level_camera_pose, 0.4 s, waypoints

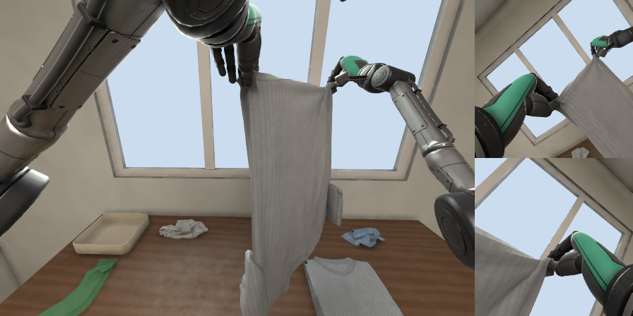R 313 -15 689, -8 47 88, -4 -88 47, 0, tips 16 38 125, 22 52 126, 5 49 125, -12 47 121, -28 49 109. L 19 -16 348, 12 70 70, -13 71 -69, 0, tips 15 -44 123, 22 -50 126, 4 -48 125, -13 -47 122, -28 -49 110. Base. Head 0 20. Camera 1552, 0 34 94, 100 1 0
R578496422492547588496412547000t500500500i500500500m500500500r500500500l500500500 L505496337512570570487571431000t500500500i500500500m500500500r500500500l500500500 B500500500 E500500

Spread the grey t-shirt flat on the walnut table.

R577496423492547588496412547000t505545473i497472486m500488493 L503496338512570570488571431000t506461476i496526486m501512494 B525551595
